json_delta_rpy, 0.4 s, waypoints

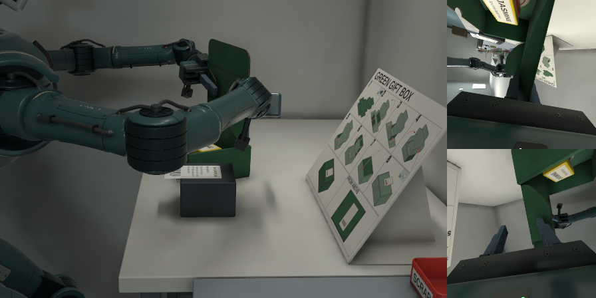R 562 -155 174, 48 80 -35, -86 51 -1, 62. L 566 49 182, 3 -96 -29, 100 2 2, 11. Base. Camera -55 -1264 487, 42 86 -30, 90 -43 2

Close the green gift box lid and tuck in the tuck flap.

{"right": {"position": {"x": -1.1, "y": 34.8, "z": -0.7}, "rotation": {"roll": -0.1, "pitch": -0.1, "yaw": 9.4}}, "left": {"position": {"x": 0.1, "y": -0.6, "z": -0.3}, "rotation": {"roll": 0.9, "pitch": -0.1, "yaw": 0.1}, "grip": 0.06}, "base": {"forward": 0.1, "left": 0.2, "turn_left": 0.0}}
